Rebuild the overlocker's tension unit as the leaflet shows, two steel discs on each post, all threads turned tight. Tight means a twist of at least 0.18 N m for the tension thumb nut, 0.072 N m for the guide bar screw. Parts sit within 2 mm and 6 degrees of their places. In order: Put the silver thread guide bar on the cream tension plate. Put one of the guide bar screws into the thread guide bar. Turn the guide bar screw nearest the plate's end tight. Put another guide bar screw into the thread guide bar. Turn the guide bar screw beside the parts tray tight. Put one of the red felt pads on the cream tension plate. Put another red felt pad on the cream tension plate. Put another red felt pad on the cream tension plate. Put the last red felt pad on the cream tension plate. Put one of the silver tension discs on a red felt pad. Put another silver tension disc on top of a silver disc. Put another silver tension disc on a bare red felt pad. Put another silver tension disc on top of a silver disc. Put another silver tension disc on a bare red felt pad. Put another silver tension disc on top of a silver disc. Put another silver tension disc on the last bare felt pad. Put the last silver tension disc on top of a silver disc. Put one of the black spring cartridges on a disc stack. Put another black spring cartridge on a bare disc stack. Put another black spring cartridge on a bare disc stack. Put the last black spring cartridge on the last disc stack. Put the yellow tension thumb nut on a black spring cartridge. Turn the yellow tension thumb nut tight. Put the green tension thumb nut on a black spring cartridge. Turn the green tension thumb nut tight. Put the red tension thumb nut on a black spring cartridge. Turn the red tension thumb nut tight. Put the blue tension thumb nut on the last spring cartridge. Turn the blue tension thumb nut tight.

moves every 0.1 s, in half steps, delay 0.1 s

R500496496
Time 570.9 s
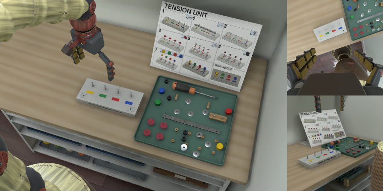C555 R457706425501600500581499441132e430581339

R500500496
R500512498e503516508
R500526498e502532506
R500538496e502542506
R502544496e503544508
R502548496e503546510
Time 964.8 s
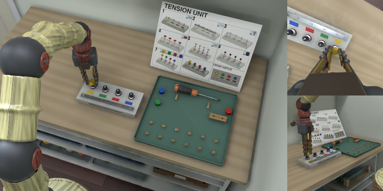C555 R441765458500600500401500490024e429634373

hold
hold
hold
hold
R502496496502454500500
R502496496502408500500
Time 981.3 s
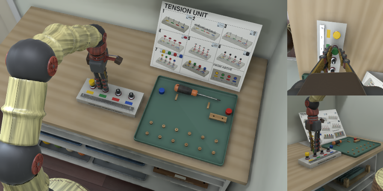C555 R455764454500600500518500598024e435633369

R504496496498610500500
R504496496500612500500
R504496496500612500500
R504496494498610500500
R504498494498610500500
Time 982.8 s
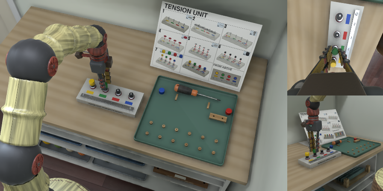C555 R455764453500600501475501403024e435632369

R498498496500610500500
R498498498500610500500
R500498498500608502500
R500498498500600502510
R500498498500564500509
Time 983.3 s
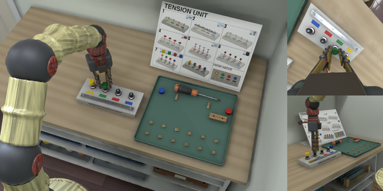C555 R455764453500600500404500472024e435633369

hold
hold
hold
hold
hold
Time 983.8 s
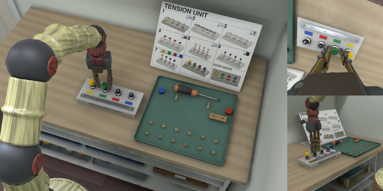C555 R455764453500600500400500500033e435633369

hold
hold
R500496498500454500500
R500496498500408500500
R500496498500392500500
R502496496500390500500
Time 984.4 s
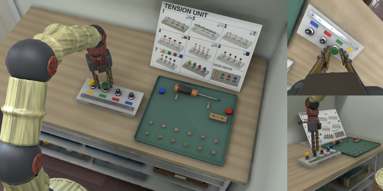C555 R455764453500600500410500457033e435633369

R502496496500390500500
R502496496500390502500
R502498498500390502500
R502498498502390500500
R502496498502390500500
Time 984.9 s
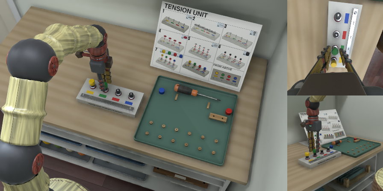C555 R455764453500600500491500400033e435633370

R500494496500390500500
R500496498500390500500
R502498498502390500500
R502498498502390500500
R502496498500390500500
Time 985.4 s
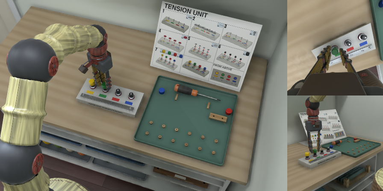C555 R455764453500600500582500442033e435633370

R500496498500390500500
R500496498500390500500
R500496498502390500500
R500496498502390500500
R500496498502390500500
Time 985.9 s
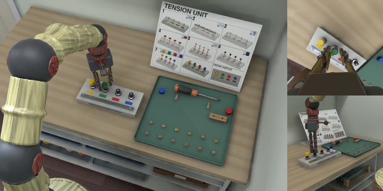C555 R455764454500600500591500542033e435633370

R500496498500390500500
R500496498500390500500
R500498498502390500500
R500496498502390500500
R500496496500390500500
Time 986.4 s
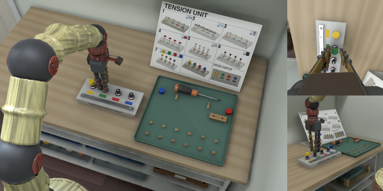C555 R455764454500600500510500600033e435633370

R498496498500390500500
R498498498502392500500
R500496496502392500500
R502496494500398500483
R502496496500438500500
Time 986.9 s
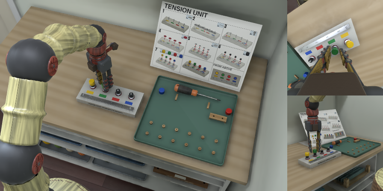C555 R455764453501600500420500560033e435633370

R500496498500488500500
R500496498500546500500
R500496498500590500500
R502498498500606500500
R502498498500608500500
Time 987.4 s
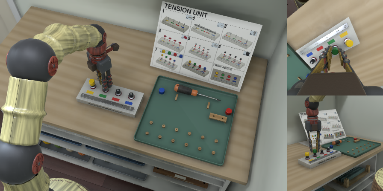C555 R455764454500600499439501579025e435633370

R502498498500610500500
R502498498500610500500
R502498498500610500500
R502498498500610500500
R502498498500610500500
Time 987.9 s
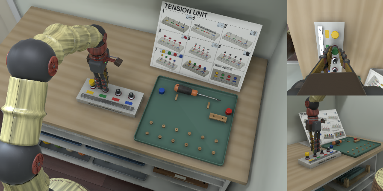C555 R455764454500600500537500593024e435633370

R502498498500610500500
R502498498498610500500
R502498498498610500500
R502498498500610500500
R502498496500610500500
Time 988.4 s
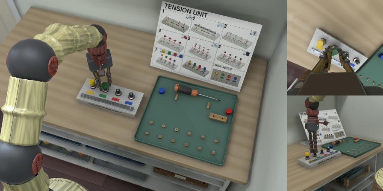C555 R455764453500600500599500515024e435633370

R502498496500610500500
R502498496500608500500
R502498496500608500500
R502498496500610500500
R502498496500610500500
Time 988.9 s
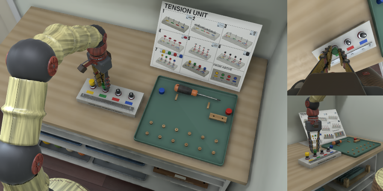C555 R455764453500600500563500423024e435633370

R502498496500610500500
R500498496500610500500
R500498496500610500500
R500498498500610500500
R500498498500610500500
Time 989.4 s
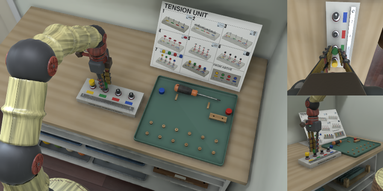C555 R455764453500600500465500406024e435633369

R500498498500610502500
R500498498500610502500
R500498498500610500500
R500498498498602500510
R500498498498562500509
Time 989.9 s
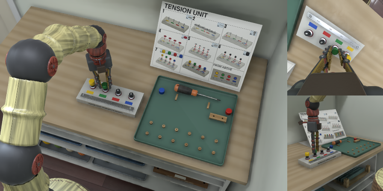C555 R455764453500600500402501482024e435633369

R500498498500520500500
hold
hold
R502496498500500500500
hold
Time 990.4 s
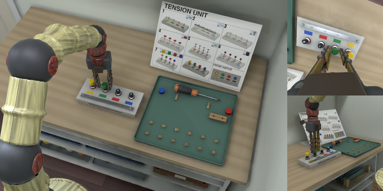C555 R455765454500600500400500500033e435633370

hold
R500496496
hold
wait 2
R500496498500454500500
R500496496500408500500
